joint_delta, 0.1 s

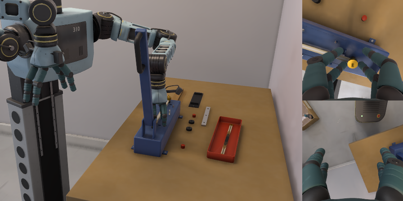R joints -3 119 24 132 -55 84 137, 329 -262 304, 0 0 -100, 0 100 0, 112, tips 19 -66 131, 19 66 131, -19 66 131, -19 -66 131. L joints 73 40 -84 109 -107 90 17, 441 129 102, 5 4 -100, 63 -78 0, 39, tips 19 28 131, 19 -27 131, -19 -20 133, -19 20 133. Torso joints 708. Base. Camera 1034 -813 640, -51 77 -38, 82 57 3

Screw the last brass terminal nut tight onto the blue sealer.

R499500499500499499500500 L487502513502506527845497t500498500i500502500m500495499r500505499 B500500500
